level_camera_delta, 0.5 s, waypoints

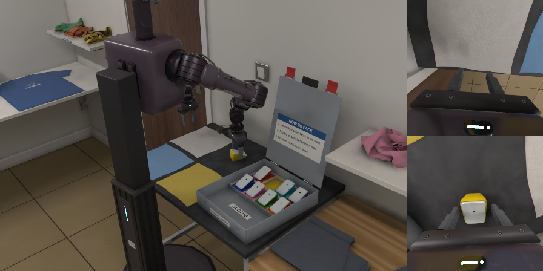R 99 1108 1846, 0 100 0, -31 0 95, 73. L -145 1055 2115, 1 100 0, -77 0 -64, 51. Base. Camera 1137, -3 48 88, 100 6 0

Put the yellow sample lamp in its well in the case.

R500500500500500500497 L500500500500500500501 B500500500
